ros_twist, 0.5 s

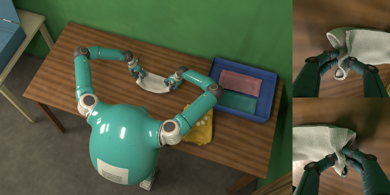R 493 -95 45, -1 32 -95, 1 -95 -32, 4, tips 0 -11 143, 12 9 144, -12 10 144. L 494 117 43, 1 -32 -95, 1 -95 32, 6, tips 0 11 143, 12 -12 145, -12 -12 145. Base. Camera -453 -337 1775, 42 19 -89, 35 -94 -3

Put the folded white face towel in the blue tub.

right_twist: {linear: {x: 0.015, y: 0.000, z: 0.128}, angular: {x: 0.03, y: -0.01, z: -0.02}}
right_gripper: {position: 0.000}
right_thumb: {thumb_x: 0.000, thumb_y: 0.002, thumb_z: 0.000}
right_index: {index_x: 0.000, index_y: 0.000, index_z: 0.000}
right_middle: {middle_x: 0.000, middle_y: 0.000, middle_z: 0.000}
left_twist: {linear: {x: 0.013, y: 0.001, z: 0.127}, angular: {x: -0.03, y: 0.01, z: -0.01}}
left_gripper: {position: 0.000}
left_thumb: {thumb_x: 0.000, thumb_y: 0.000, thumb_z: 0.000}
left_index: {index_x: 0.000, index_y: 0.000, index_z: 0.000}
left_middle: {middle_x: 0.000, middle_y: 0.000, middle_z: 0.000}
cmd_vel: {linear: {x: 0.000, y: 0.000}, angular: {z: 0.000}}
